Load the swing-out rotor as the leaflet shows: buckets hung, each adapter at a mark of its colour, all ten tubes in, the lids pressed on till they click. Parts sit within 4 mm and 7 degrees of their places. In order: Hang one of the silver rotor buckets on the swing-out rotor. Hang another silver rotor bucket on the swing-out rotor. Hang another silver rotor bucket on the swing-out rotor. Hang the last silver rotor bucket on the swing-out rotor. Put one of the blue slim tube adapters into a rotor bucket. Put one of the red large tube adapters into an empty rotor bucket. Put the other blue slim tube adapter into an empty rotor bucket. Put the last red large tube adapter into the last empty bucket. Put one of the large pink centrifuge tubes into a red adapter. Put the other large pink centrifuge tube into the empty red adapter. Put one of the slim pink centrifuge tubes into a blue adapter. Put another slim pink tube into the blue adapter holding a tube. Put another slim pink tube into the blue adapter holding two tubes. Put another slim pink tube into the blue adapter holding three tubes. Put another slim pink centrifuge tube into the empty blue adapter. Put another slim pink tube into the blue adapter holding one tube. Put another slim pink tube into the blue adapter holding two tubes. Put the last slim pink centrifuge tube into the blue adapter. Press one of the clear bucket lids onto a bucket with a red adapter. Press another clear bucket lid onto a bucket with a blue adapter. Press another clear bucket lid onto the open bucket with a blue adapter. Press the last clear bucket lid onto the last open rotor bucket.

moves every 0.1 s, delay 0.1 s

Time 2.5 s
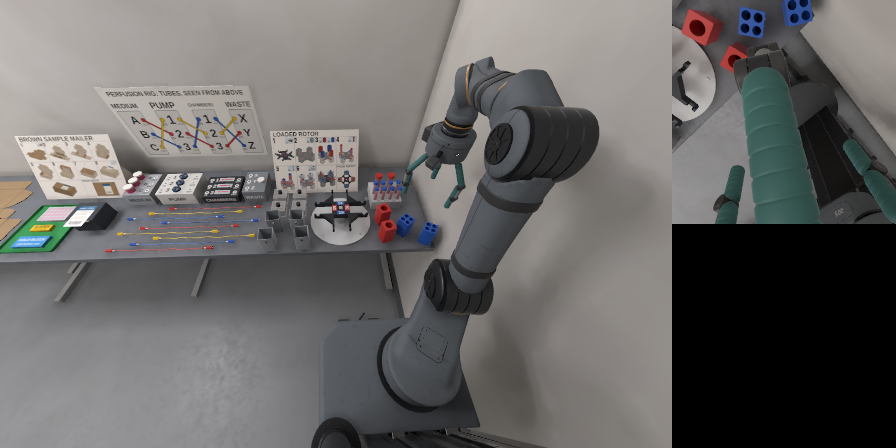C552 R569618376500600501600500504128e564541317

hold
B503500504
B512500515
B523500531
B534499545
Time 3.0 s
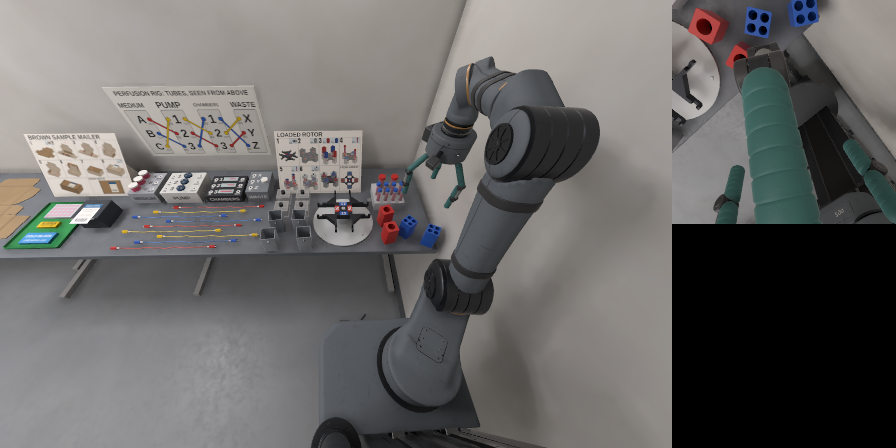C551 R569618377500600502600500504128e564541317

B543497557
B550495565
B554493571
B555490573
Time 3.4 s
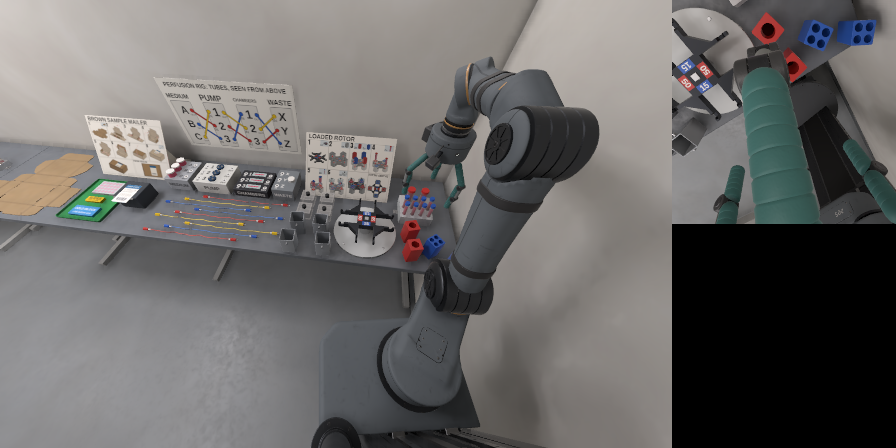C552 R569618376500600501600500504128e565541314

B551487569
B547485564
B539486555
B529488543
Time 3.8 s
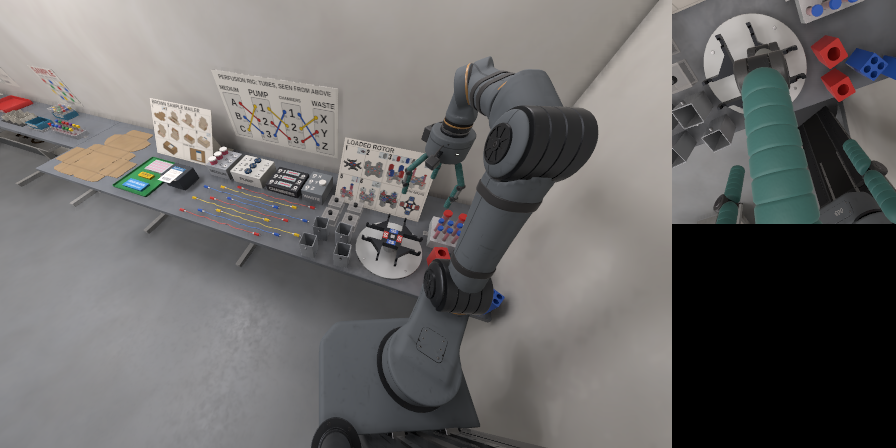C552 R569618376500600501600500504128e564541314

B519491529
B508496513
hold
hold
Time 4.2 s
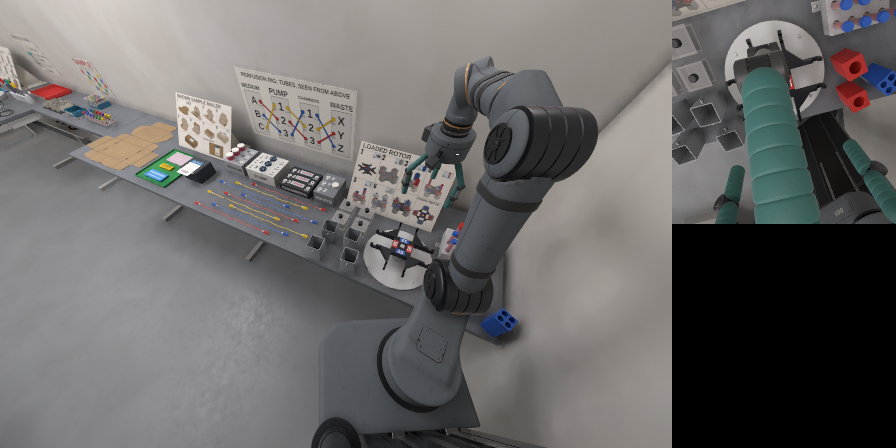C552 R569619376500600501600500504128e563541317

hold
hold
hold
hold
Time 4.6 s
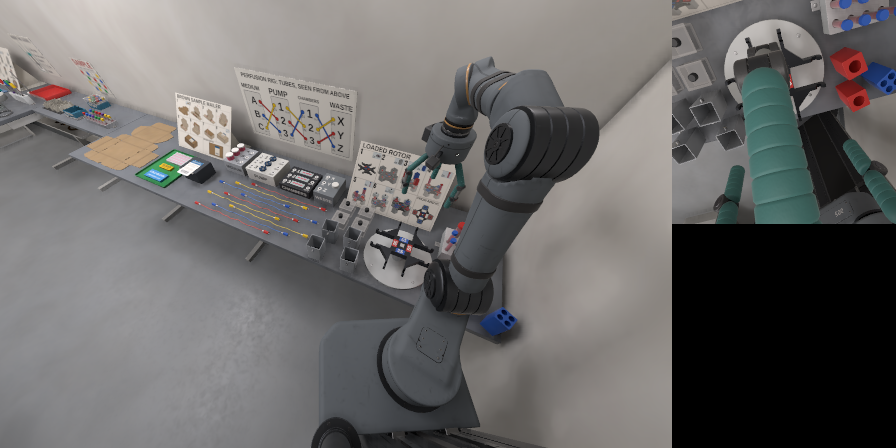C552 R569618376500600501600500504128e564541317

hold
R493507500500502500460
R486516501500504500460
R477525503500507500460
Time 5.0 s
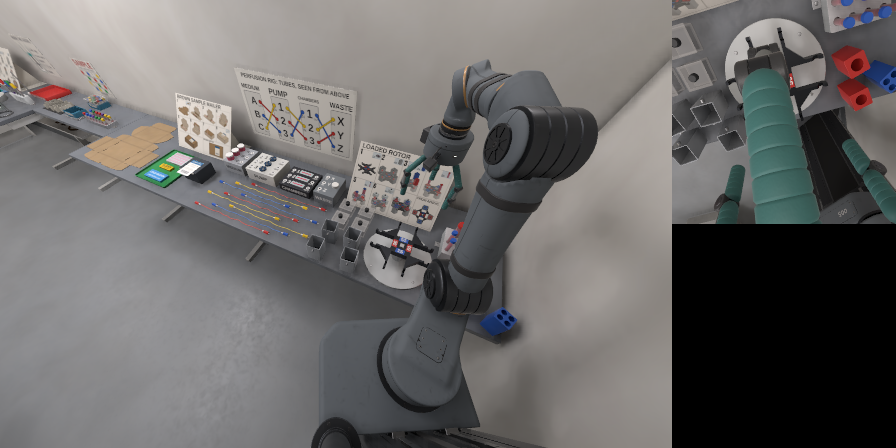C552 R567620376500600501600500502124e563541317

R470531503500509500460
R466536503500510500460
R466536503501510500460
R466536503501510500460
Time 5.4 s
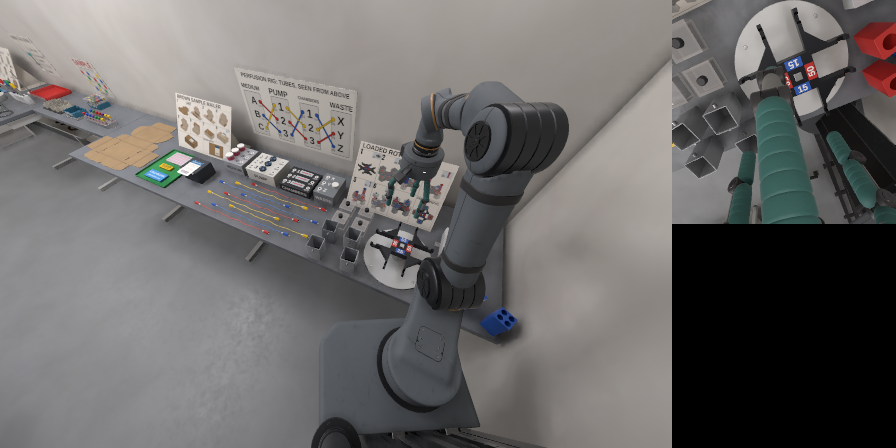C552 R554634378500600500599500489091e558542321

R466536503501510500460
R466537503500511500460
R466537503500511500460
R466536503501510500466
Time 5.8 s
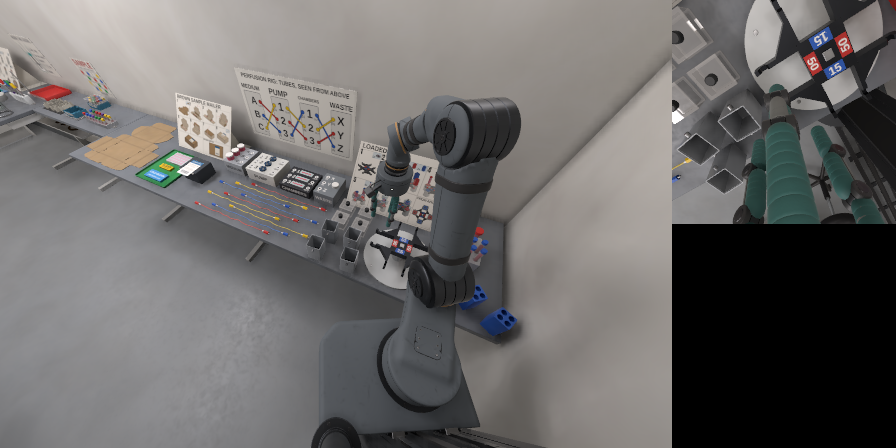C552 R540651379501600500596499473054e550544329

R467536503501510501500
R470538502501510501500
R475537503501508500500
R484530502501505500500
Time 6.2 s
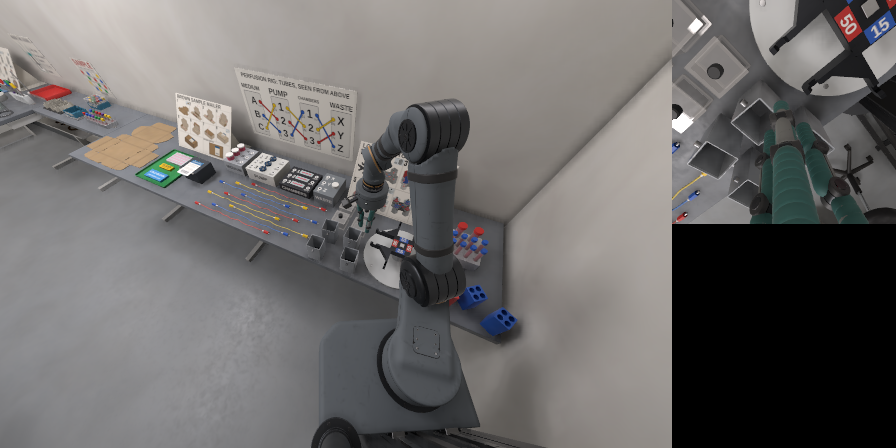C552 R526667380501600500591500459025e539550340

R493522501
R499511500
R500503500
hold
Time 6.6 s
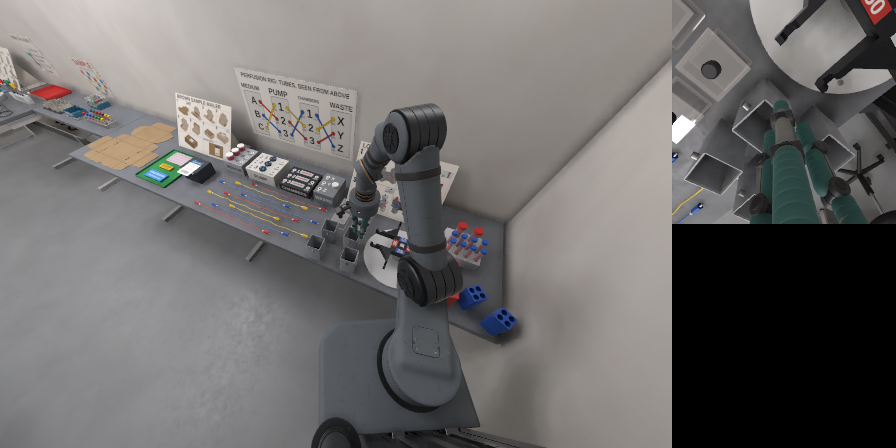C552 R523675381501600501590500456025e534554346

R500500500
R501502500
R501510500
R501520500499500501500
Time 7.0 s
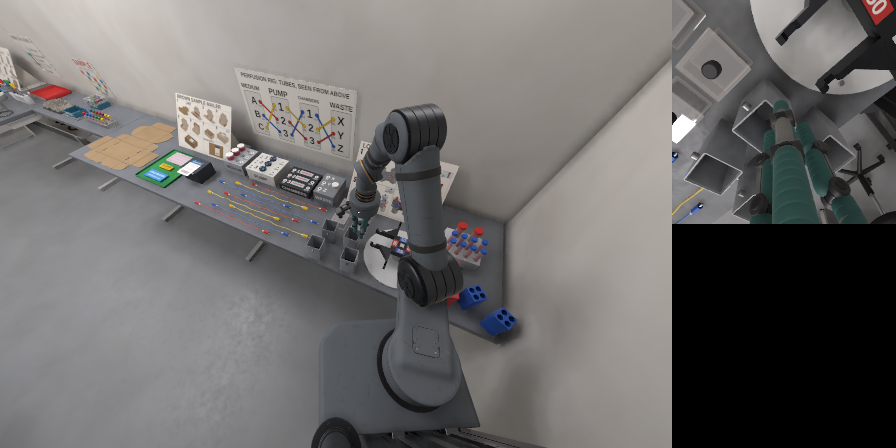C552 R523677381500600501590500457025e534555348

R500524500
R500522500500500500475
R500513500
R500506500
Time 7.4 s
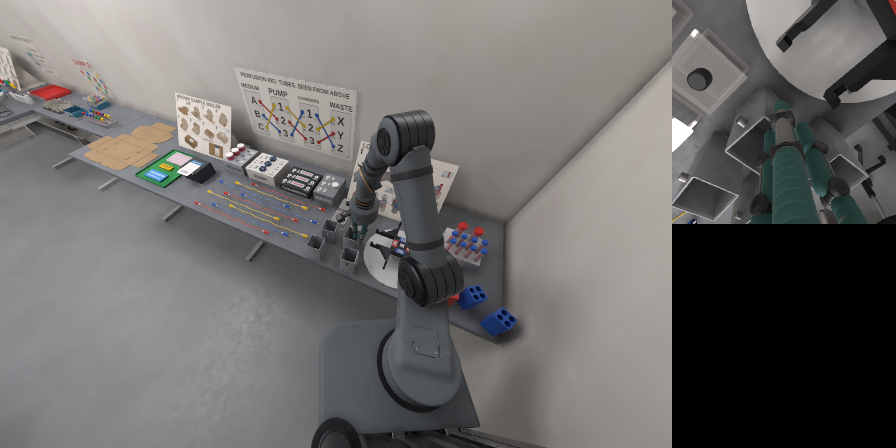C552 R523685380500600500590500457021e533560352

hold
hold
R500491500
R500480500
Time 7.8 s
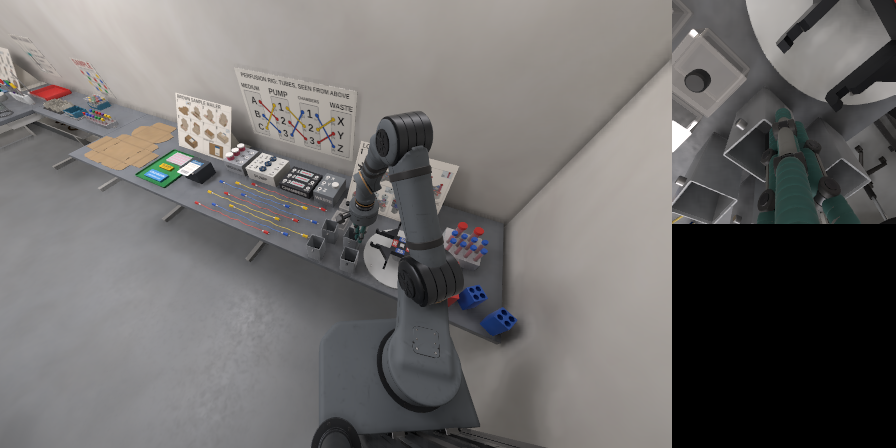C552 R523686381500600500590500457008e532561353

R500469500
R501462499
R505459499
R511461499
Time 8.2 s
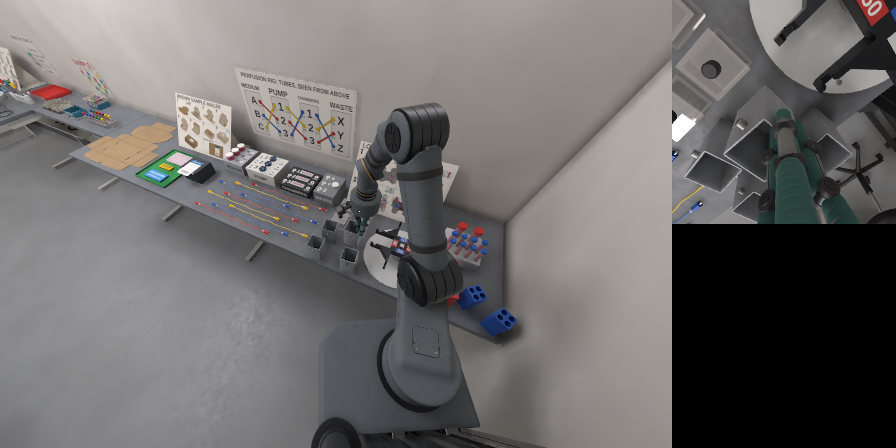C552 R524672380500600501590500457008e535554346

R522467497
R532475495
R540486493
R542495493
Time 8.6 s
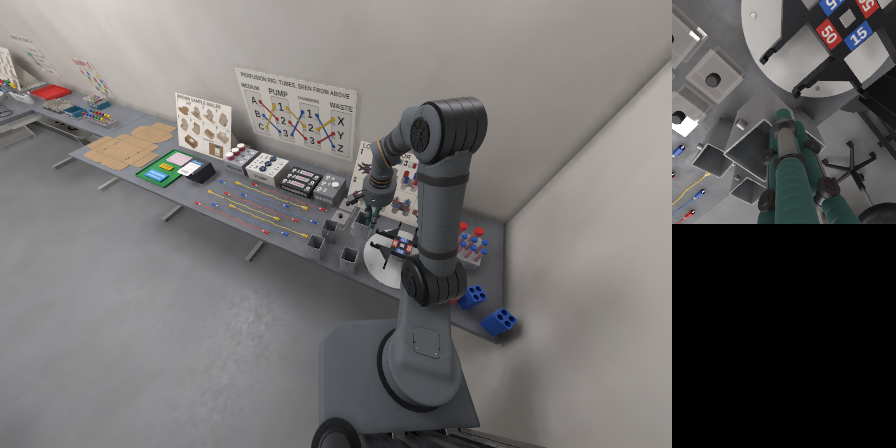C552 R534659379500600501590501457008e543547336

R534501494
R523502496
R511501498
hold
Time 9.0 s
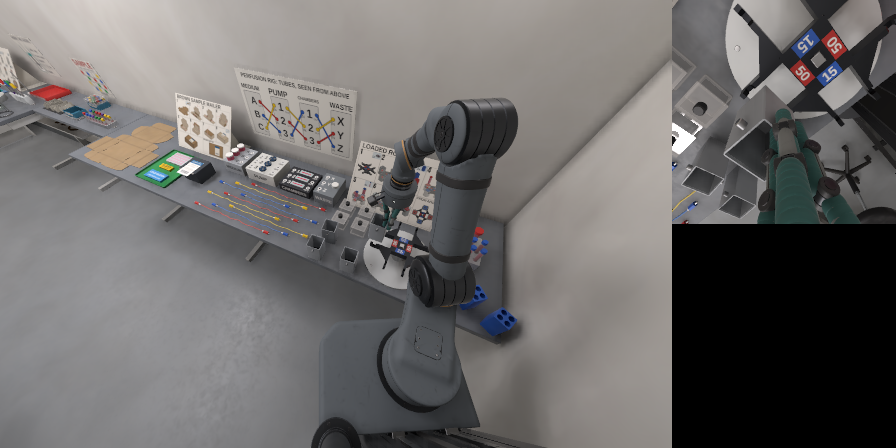C552 R547659376500600501590500457008e551546333

hold
R500499500
R500500500
R500503500
R500507500500500501500
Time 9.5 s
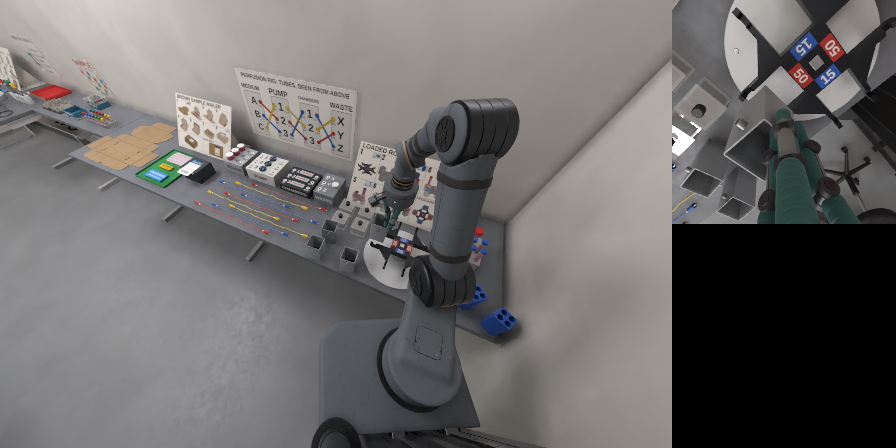C552 R548659376500600501590500457008e552546333

R500512500
R500517500501499501500
R499525500
R500532500
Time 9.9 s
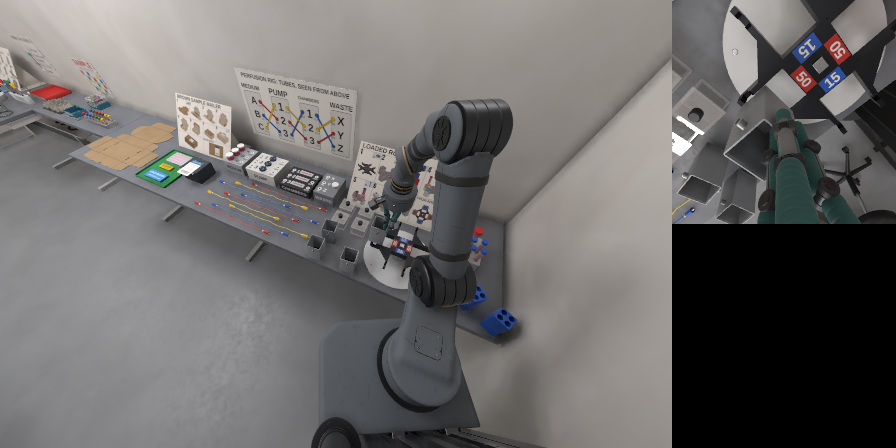C552 R548664376499600501590501457008e552547336

R500533500
R500529500
R500522500
R500515499
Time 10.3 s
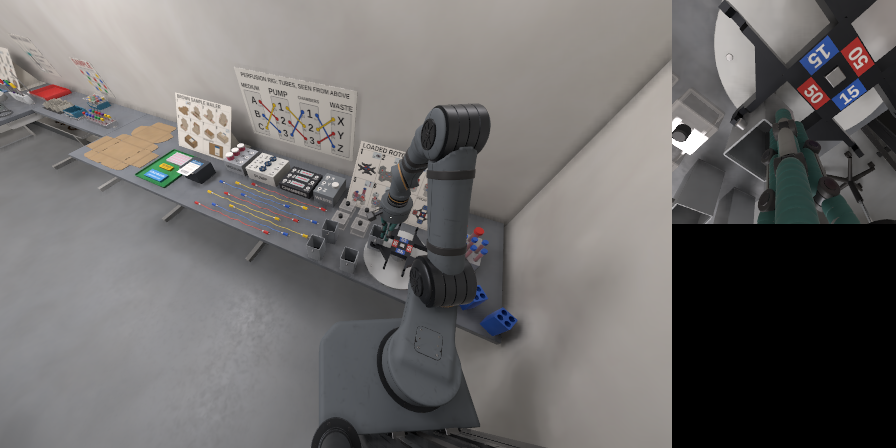C552 R548680376499600501590501457008e551555347

R500507499
hold
hold
hold
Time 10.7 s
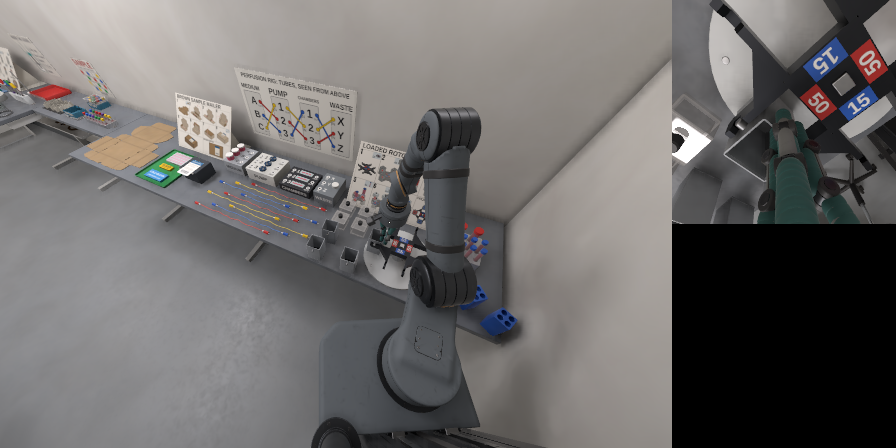C552 R548683376499600501590501457008e551556349

hold
R500500500500500500517
hold
hold
hold
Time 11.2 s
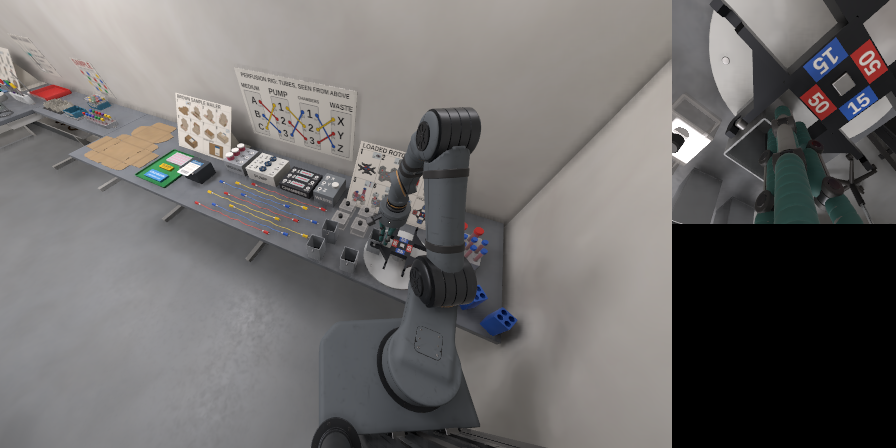C552 R548682376499600501590501457022e551556349

hold
hold
R500494500
R500483500
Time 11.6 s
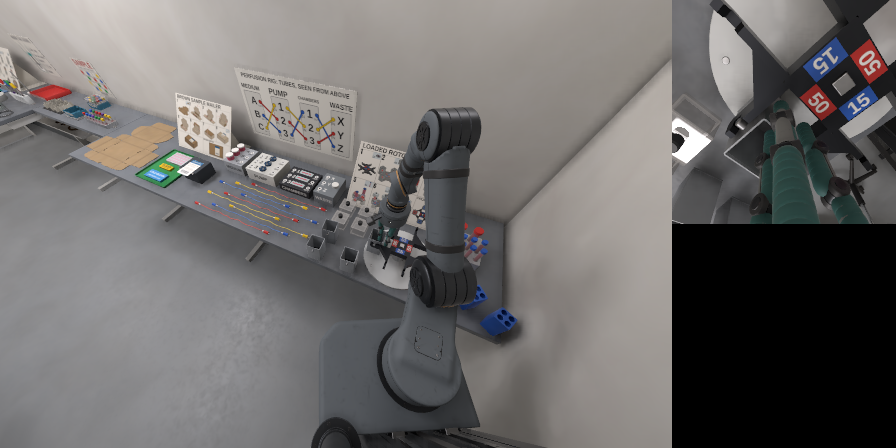C552 R548682376499600501590501457025e551556349

R498471500
R495460501
R487462505
R474476509499498500500
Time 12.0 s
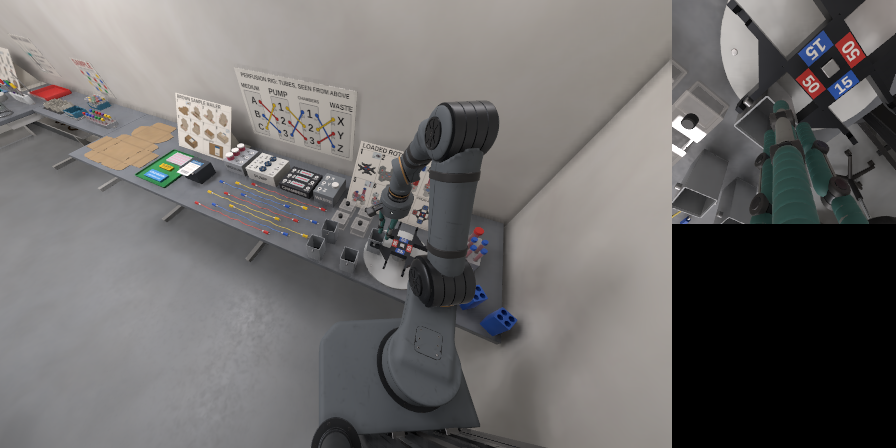C552 R546668377499600502590502457025e551550341

R462494513499496499500
R453507516499496499500e472511516
R449514517500496500500
R450515517500496500500
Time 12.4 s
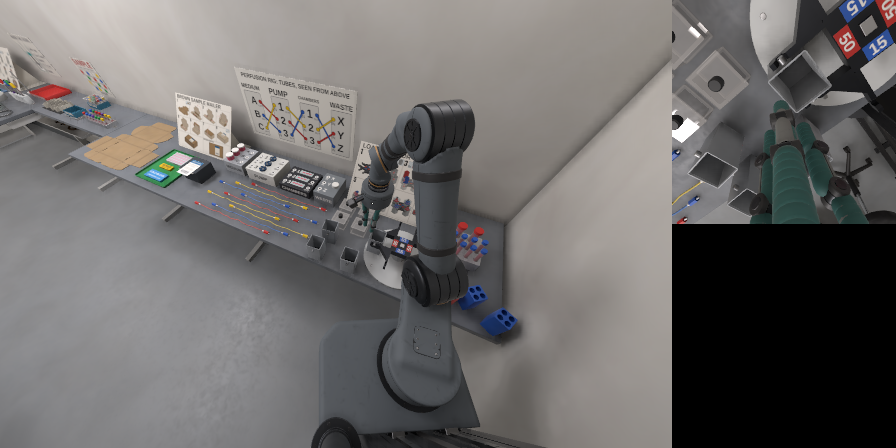C552 R529667382500600500592500462025e542550341

R449515517500496500500
R449514517501496500500
R456512515501496500500
R468509511501497501500
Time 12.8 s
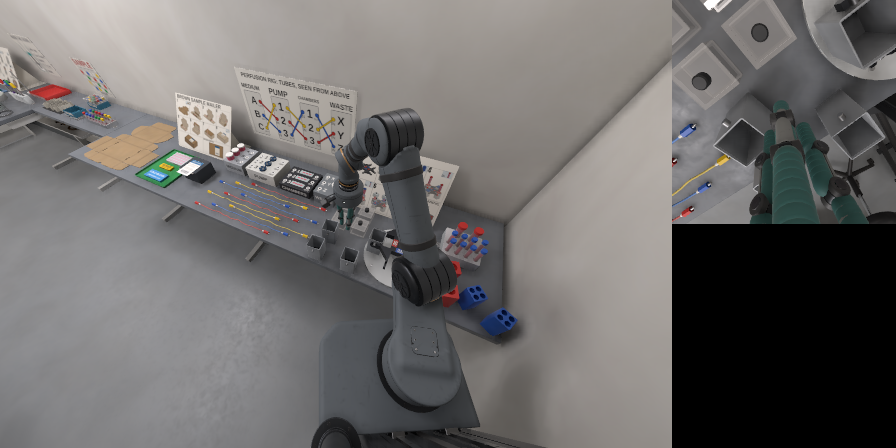C552 R508673390501600500595499468025e526558350

R481506507501498501500
R493502503
hold
hold
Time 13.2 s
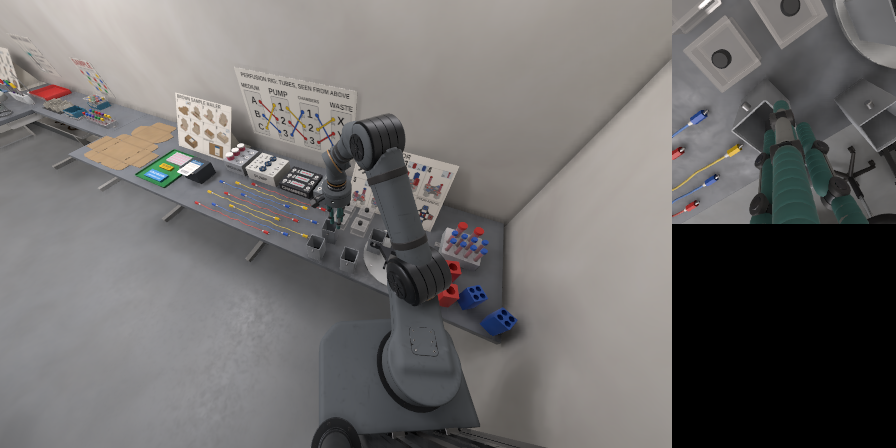C552 R500675392500600501595500470025e519562352

R500500500
R500502500
R500511500
R500520500
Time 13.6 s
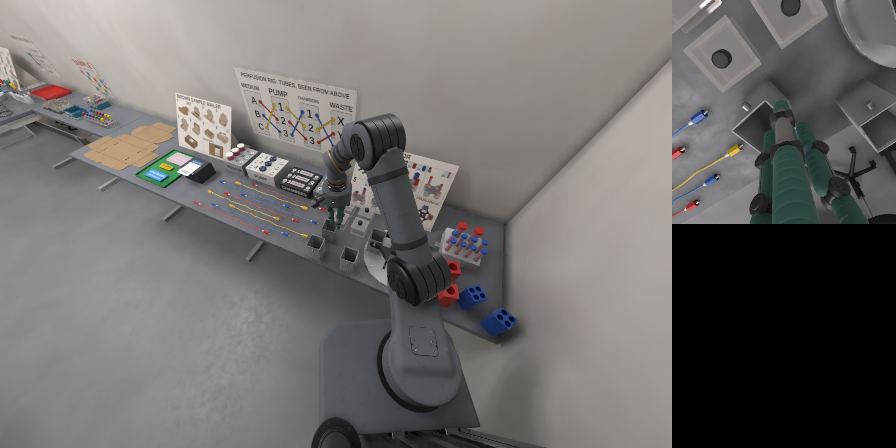C552 R500676392500600501595500470025e520562352

R500524500
R500521500500500500475
R500514499
R500506500
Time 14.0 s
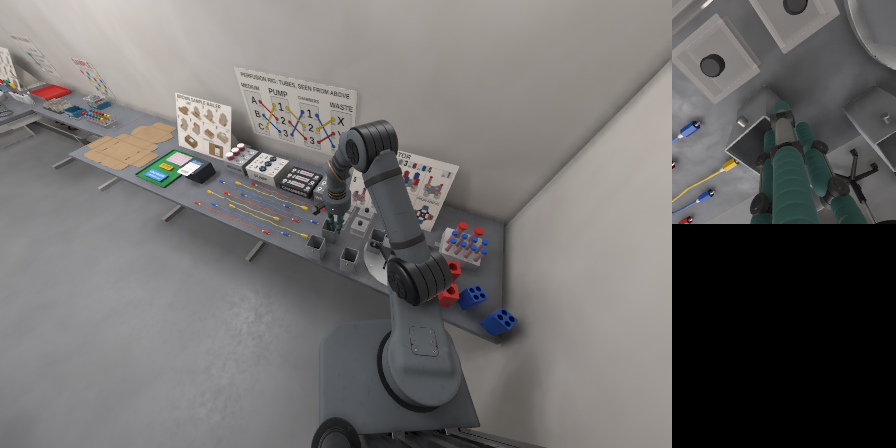C552 R500685392500600500595500470021e518567356

hold
hold
hold
hold
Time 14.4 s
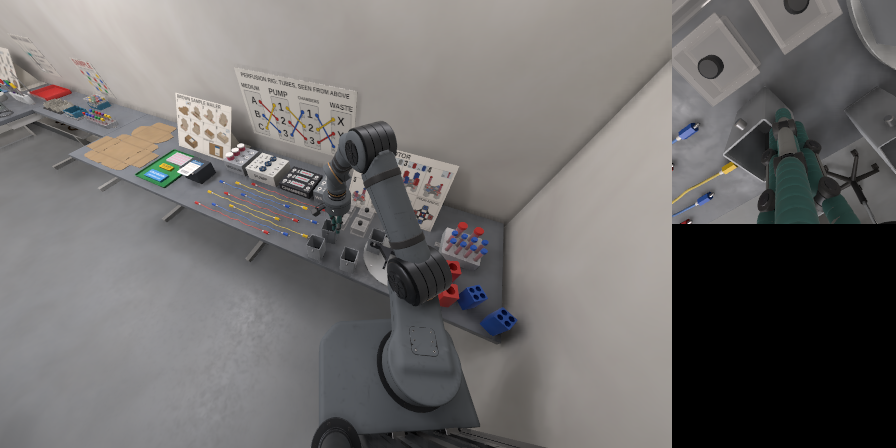C552 R500686392500600501595500470008e517568357

hold
R500489500
R501477500
R503465500
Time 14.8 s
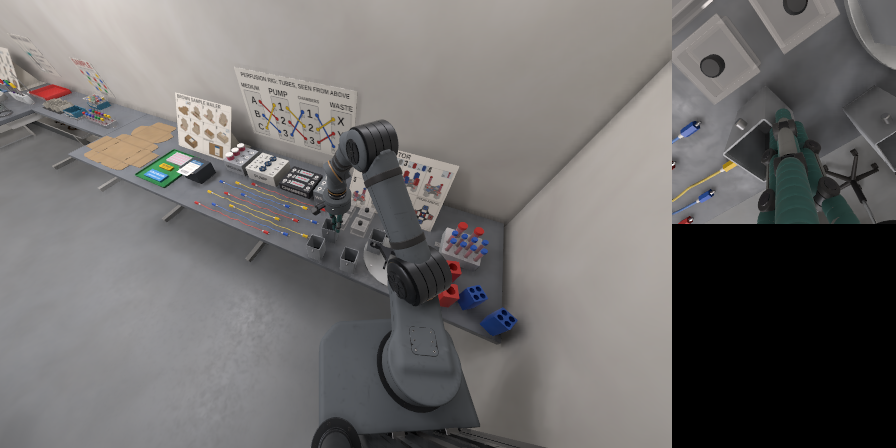C552 R500683392500600501595500470008e518567356

R507459500
R514462501500497500500
R519469502500492500500
R523478502499487500500
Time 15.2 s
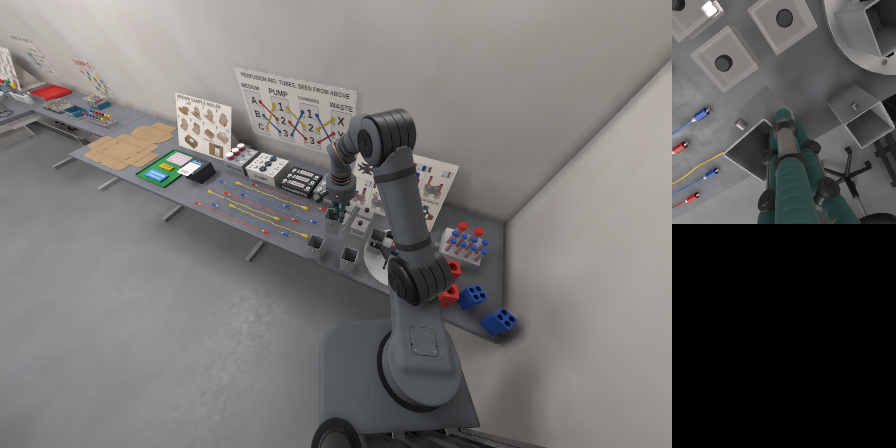C552 R505667392500600501596500473008e523558350

R525483502499484500500
R528488502500482500500
R531491503500481500500
R534493503500481500500
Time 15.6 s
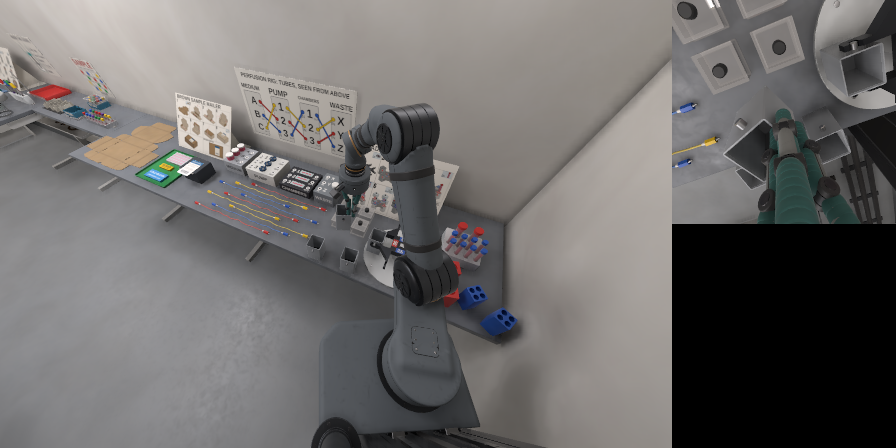C552 R516660393500600501600500498008e531554346

R535494503500482500500
R535494503500481500500
R535493503500481500500
R534494503500482500500
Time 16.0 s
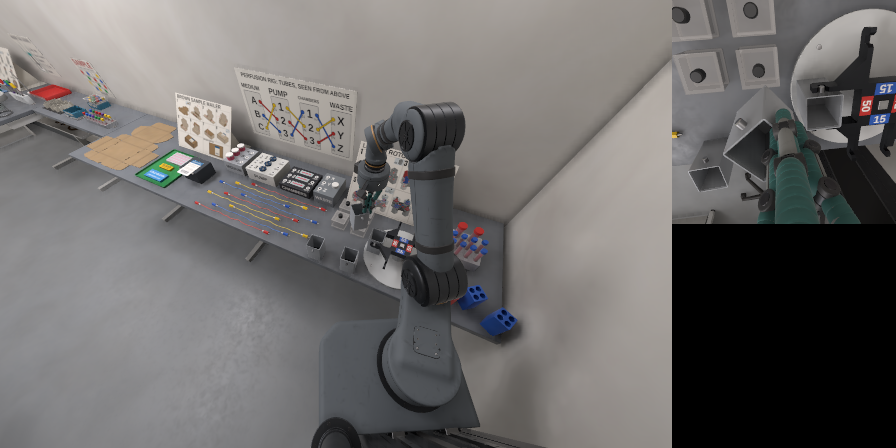C552 R531658394500600501596500526008e541553345

R534494503500482500500
R535494503500481500500
R535494502500481500500
R535494502500482500500
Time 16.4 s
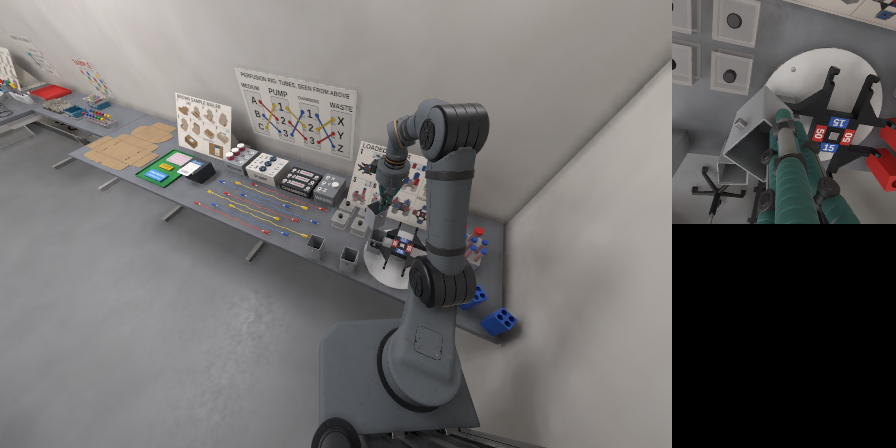C552 R546655395500600501586500552008e550553344

R535494503499482500500
R535494503499481500500
R535494503500481500500
R534494503501481500500
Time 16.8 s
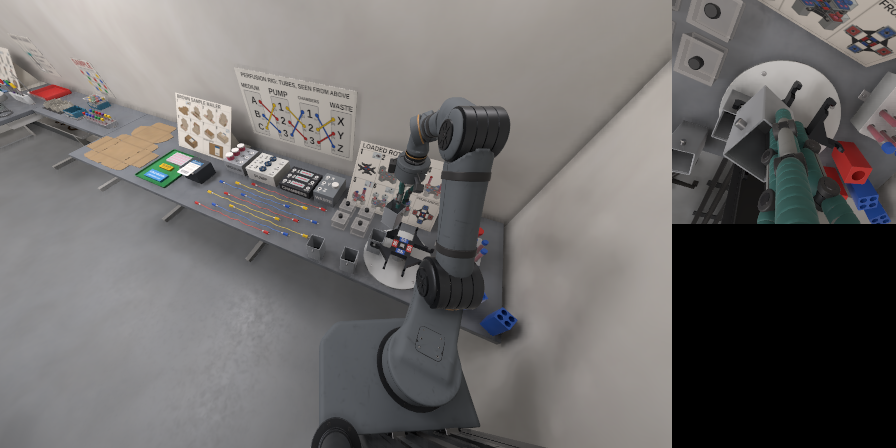C552 R562653397500600500568500573008e559553344

R532496503500482500500
R527503502500484500500
R522511502500487500500
R513516501500493500500
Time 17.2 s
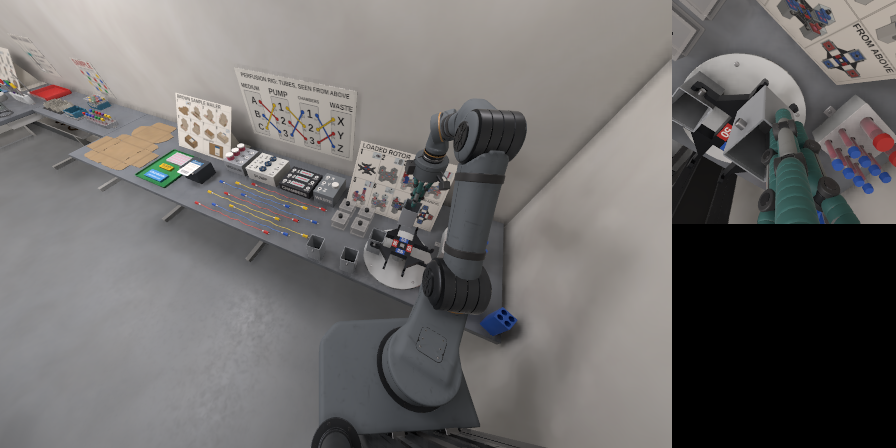C552 R575653398500600501547499588008e567555344

R507518500
R502512500
hold
hold
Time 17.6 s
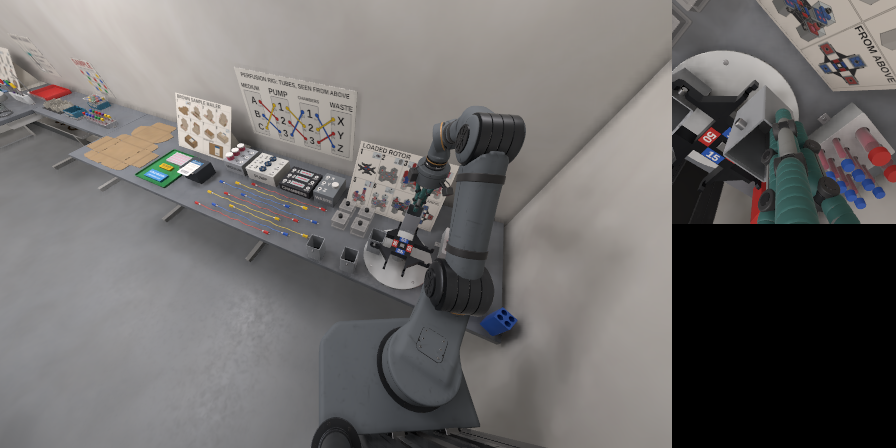C552 R577659398500600501544499590008e569558346

hold
hold
hold
hold
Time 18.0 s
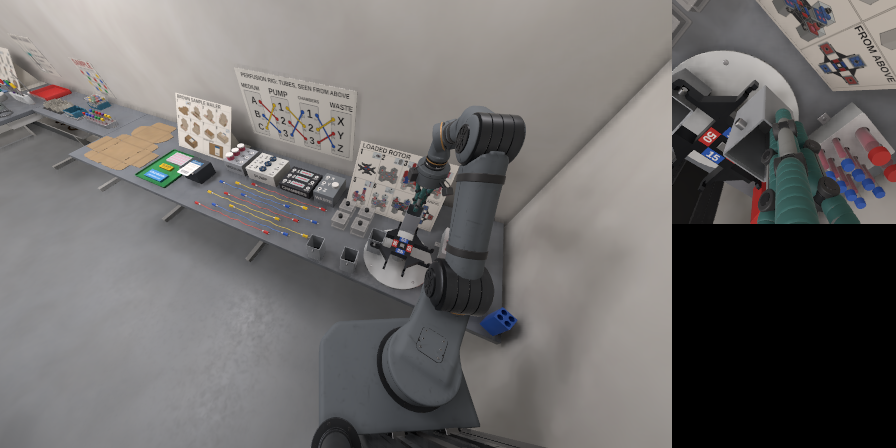C552 R577659398500600501544499590008e569558346

R501503500500499501500
R501507500
R501512500500499501500
R500517500
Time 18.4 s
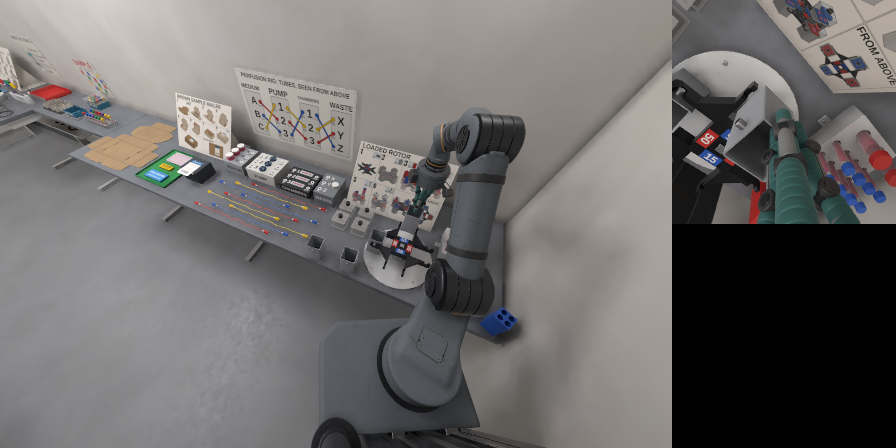C552 R578661398499600501543500590008e570558347

R500525500
R500532500
R500533500
R500529499
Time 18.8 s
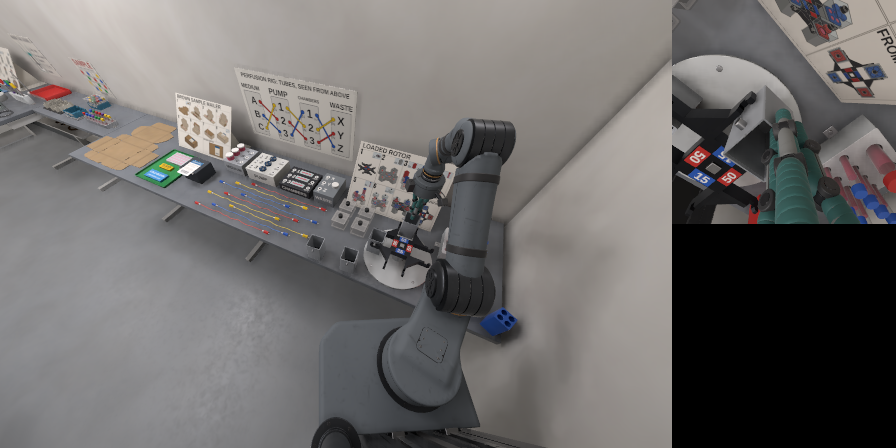C552 R578673398499600501543500590008e571563351

R499521499
R499515500
R500507500
R500502500
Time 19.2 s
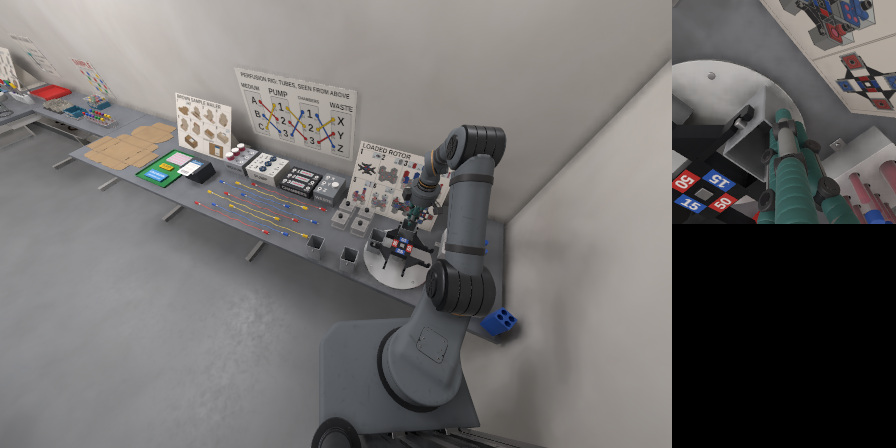C552 R578682398499600501543500590008e572568355

hold
hold
R500499500500500500517
hold
